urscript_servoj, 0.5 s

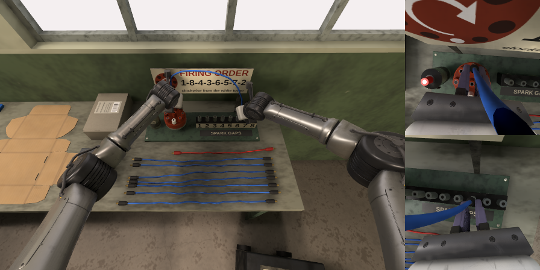R joints 80 28 -101 70 66 -46 39, 709 -174 114, 50 13 -86, 26 -96 1, 14. L joints 61 13 -56 59 32 -70 32, 749 127 140, 55 2 -84, -8 -99 -8, 14. Torso joints 395. Base. Head 0 58. Camera 229 0 710, 53 0 -85, 0 -100 0
servoj([1.3915, 0.4937, -1.7693, 1.2261, 1.1601, -0.8034, 0.6779]) # right
rq_move(217) # right
servoj([1.0732, 0.2228, -0.9799, 1.0232, 0.5519, -1.2188, 0.5629]) # left
rq_move(216) # left
set_torso([0.395])
set_base([0.000, 0.000, 0.0000])
set_head([-0.0013, 1.0110])

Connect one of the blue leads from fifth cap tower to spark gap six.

servoj([1.3562, 0.4857, -1.7711, 1.2101, 1.1308, -0.7779, 0.6906]) # right
rq_move(255) # right
servoj([1.0450, 0.2174, -0.9846, 1.0045, 0.5340, -1.1821, 0.5671]) # left
rq_move(255) # left
set_base([0.000, 0.000, 0.0001])
